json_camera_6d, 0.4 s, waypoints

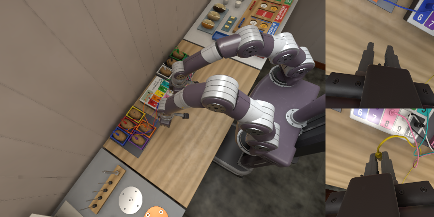R 82 -78 947, 3 39 92, 4 -92 39, 12. L 28 72 917, 5 35 93, 31 -90 32, 25. Base. Camera 1017, -12 -38 -92
{"right": {"position": [0.082, -0.078, 0.947], "rotation": [-0.999, -0.021, 0.046, 0.037, -0.921, 0.388], "gripper": 0.012}, "left": {"position": [0.028, 0.072, 0.917], "rotation": [-0.949, -0.274, 0.158, 0.312, -0.895, 0.318], "gripper": 0.025}, "base": [0.000, 0.000, 0.000]}

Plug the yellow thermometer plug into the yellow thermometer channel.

{"right": {"position": [-0.018, -0.102, 0.978], "rotation": [-0.953, -0.127, -0.276, 0.010, -0.921, 0.389], "gripper": 0.000}, "left": {"position": [0.178, 0.085, 0.916], "rotation": [-0.857, -0.291, 0.425, 0.432, -0.855, 0.286], "gripper": 0.025}, "base": [0.000, 0.000, 0.000]}
